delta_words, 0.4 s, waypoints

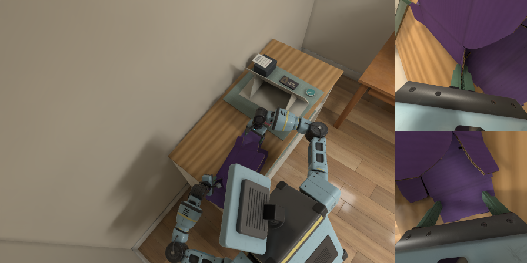R 111 1545 679, -20 95 -24, -78 0 63, 95. L -138 1518 417, 34 77 54, -3 58 -82, 3. Base. Camera 1562, -14 89 43, 99 16 0

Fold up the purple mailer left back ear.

R right 1 down 16 cw 1 open 1 L left 15 down 4 tipnear 6 ccw 28 tipright 32 close 3 B500500500
